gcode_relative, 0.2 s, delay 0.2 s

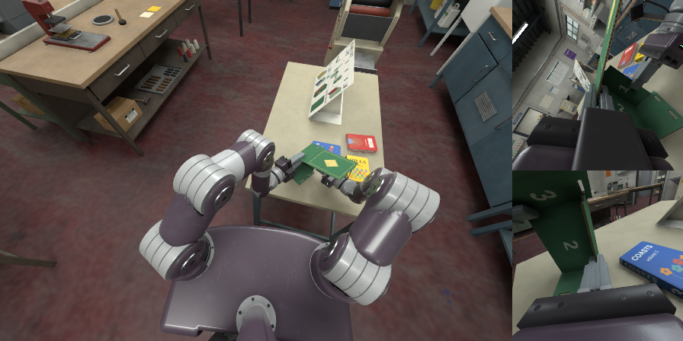R 523 -221 863, 69 70 -17, 71 -71 1, 2. L 485 -134 964, 71 -70 0, -27 -28 -92, 10. Base. Camera 10 5 1627, 51 5 -86, 10 -99 0

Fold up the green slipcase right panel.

T1 G91 G1 X0.0 Y0.0 Z0.0 A0.0 B0.0 C0.0 S0.1
T2 G91 G1 X-0.1 Y0.0 Z0.6 A0.0 B0.0 C0.0 S0.3
